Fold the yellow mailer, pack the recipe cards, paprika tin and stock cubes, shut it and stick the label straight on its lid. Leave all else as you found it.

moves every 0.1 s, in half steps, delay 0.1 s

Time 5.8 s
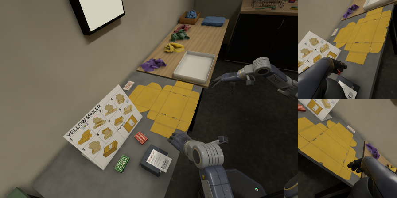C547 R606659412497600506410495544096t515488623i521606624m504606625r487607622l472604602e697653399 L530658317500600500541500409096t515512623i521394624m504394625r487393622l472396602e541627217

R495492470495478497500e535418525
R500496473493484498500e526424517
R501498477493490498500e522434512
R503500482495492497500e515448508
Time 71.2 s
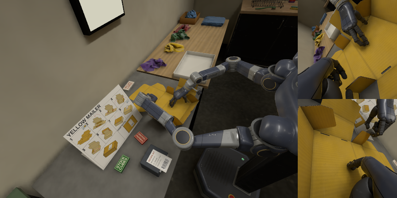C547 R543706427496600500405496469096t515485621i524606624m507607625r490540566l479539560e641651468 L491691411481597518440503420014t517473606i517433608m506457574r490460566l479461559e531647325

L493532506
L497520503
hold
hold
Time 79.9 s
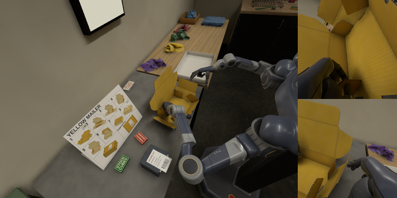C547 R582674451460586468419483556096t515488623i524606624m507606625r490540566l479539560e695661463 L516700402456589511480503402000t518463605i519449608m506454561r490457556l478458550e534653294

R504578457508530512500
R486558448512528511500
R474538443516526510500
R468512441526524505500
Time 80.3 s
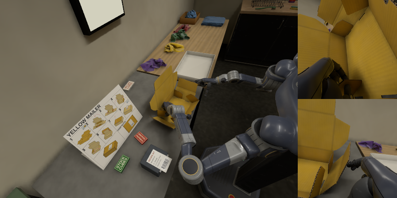C547 R581690441445582485437470571096t515488623i524606624m506606625r490540566l479539560e697690439 L516700402456589511480503402000t518463605i519449608m506454561r490457556l478458550e534653294

R464492444534522500500
R460486458530518495500
R455488474522510491500e395550444
R450498488516502485500e409524475
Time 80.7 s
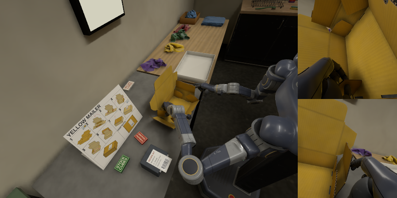C547 R573687432446584510445456571096t515488623i524606624m506606625r490540566l479539560e676704427 L516700402456589511480503402000t518463605i519449608m506454561r490457556l478458550e534653294

R444502502509492483500e421490536
R440498510504486484500e426468572
R442498509501484481500e430458573
R450502500501480475500e434452564
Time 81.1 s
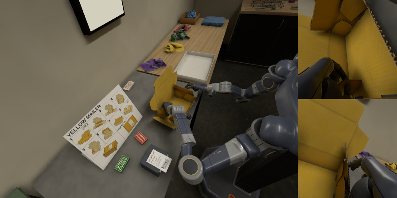C547 R564688433456589510436460566096t514487623i522606624m506606625r490540566l479539560e663701435 L516700402456589511480503402000t518463605i519449608m506454561r490457556l478458550e534653294

R459508489507476469500t501502500e436450557
R473512487503474470500t501502501
R483518491485474479500t502502501i504498501
R487524498472482483500i504498501
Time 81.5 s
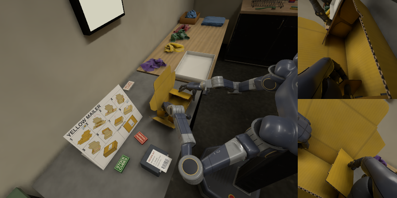C547 R557688432473596503418476552096t515487623i523607624m505610624r490540566l479539560e649691447 L515700402455589511480502402000t518463605i519449608m506454560r490457556l478458550e534653294

R489526499465496479500t502502501i502498501
R487530500467504474500i499500500m502494503
R492532500482506476500m499492504
R499530502498506480500m497491503
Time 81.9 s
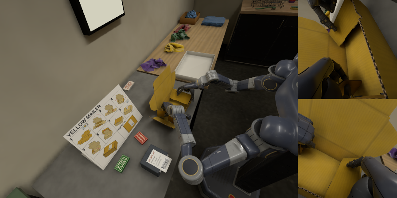C547 R555691431484598486416494554096t516488623i524605625m510611624r490540566l479539560e646689448 L515700401456589511480503402000t518463605i519449608m506454560r490457556l478458550e534653294

R503528503507504483500m497492502
R504528505512502486500t500502501m496492501
R504524507517502487500t499502501m496494501e488486508
R506528507520502484500m496495501e486484508
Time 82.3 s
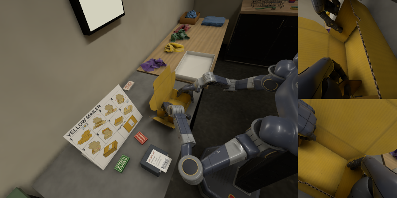C547 R556695431493600493416498555096t516487623i524605624m509606626r490540566l479539560e642686449 L515700401456589511480503402000t518463605i519449608m506454560r490457556l478458550e534653294

R509532508520502482500m496496501e485488505
R508532506514504485500t499501500m496496500e490494501
Rt499501500
R506528505m496497500
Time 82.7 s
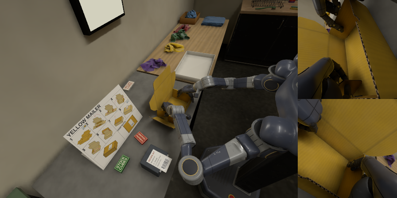C547 R556696432501600508417496555096t515489623i524605624m507605626r490540566l479539560e637682450 L515700401456589511480503402000t517463605i519449608m506454560r490457556l478458550e534653294

hold
R506526505494502493500t499500500m497498500
Rm497499500
hold
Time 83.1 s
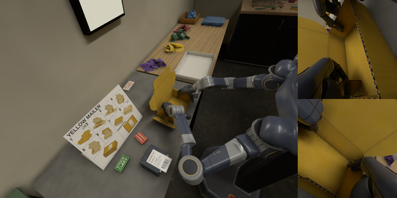C547 R556696432502600508416497555096t515488623i524605624m506604626r490540566l479539560e637681451 L515700401456589511480503402000t517463605i519449608m506454560r490457556l478458550e534653294

Rm498499500
Rm498500500r500499500 L499502502500500500500
hold
Rt501500500
Rm498501500
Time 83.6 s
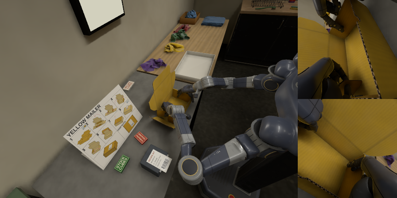C547 R556696432502600508417497555096t515488623i524605624m505604626r490540566l479539560e637681451 L515700401455589511480503402000t518463606i519449608m506455561r490457556l478458550e534653294

hold
Rt500501500m499502500 L501500502
Rr499501500
Rm499503500
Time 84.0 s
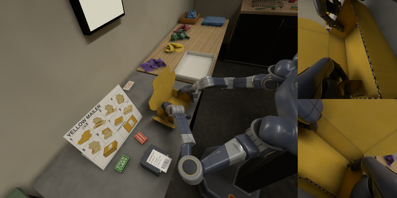C547 R556696432502600508417497555096t516488623i524605624m506605626r490540566l479539560e637681451 L515700401455589511480502402000t518463606i519449608m506455561r490457556l478458550e534653294

Rt499501500r499501501
R507526502t499503500m499503499 L501500502
Rt499504501
hold
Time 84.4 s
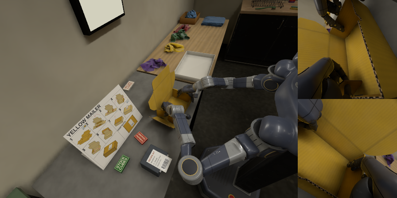C547 R556696432502600508417497556096t515490623i524605624m506606625r490540566l479539560e637681451 L515700401456589511480503402000t517463606i519449608m506455561r490457556l478458550e534653294

Rt500503501
Lt503481487i504517485
Rt500501500 Lt501490495i502509494
Lt500501500i500500501
Rr501500500 Lt500502500i500498500
Rt501500500 Lt500503500i499497500
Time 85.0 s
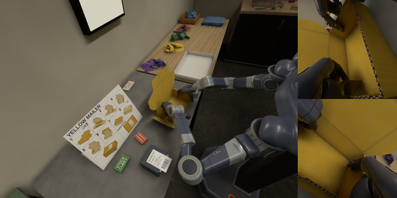C547 R556696432502600508417497556096t515492623i524605624m506606625r490541566l479539560e637681451 L515700402456589511480503402000t517463606i519449608m506455562r490457556l478458550e534652294

Rr500499500 Lt500504500i499496500
Lt500508500i498489500m500500502r500502502l500501502
Lt499516500i498484500m500501505r500501504l500501503
Rm500502500 Lt500513501i499487499m500501511r500502507l501502506
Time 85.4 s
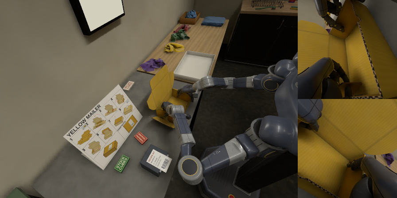C547 R556696432502600508417497555096t515491623i524605624m506607625r490540567l479539560e637681451 L515700402456589512480503402004t517468606i518443609m506455562r490457556l478458551e534653294

Rr500500499 Lt499506500m500500508r500501506l501501503
Lm500500507r500500504
L501504498t500498500r500500502l501501503
Rm499501500 L505510494498504499500r500500502
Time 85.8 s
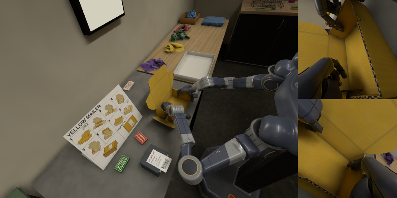C547 R556696433502600508417497555096t516491623i524605624m506607625r490540566l479539560e637681451 L515700402456589511480503402022t516480607i517430608m506456572r490459563l479460556e534653294

Rm499500500 L509498489497508497500
Rt500501500 L511474482497512497500r500500502l500500502
L512458478496514495500t500498500
L514450477496516495500t501497500
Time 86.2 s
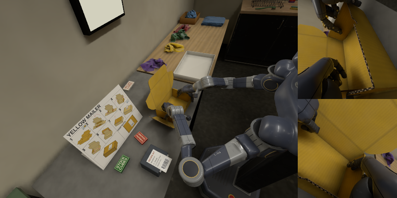C547 R556696433502600508417497555096t516491623i524605624m506607625r490540566l479539560e637681451 L516698399458590512475501403020t516479607i517430608m506456574r490459565l479461559e534651291

L514442477495518491500
L513434475493520483500t500499500
L508432477492520473500e493470506
Rm500499500 L502438479489518464500
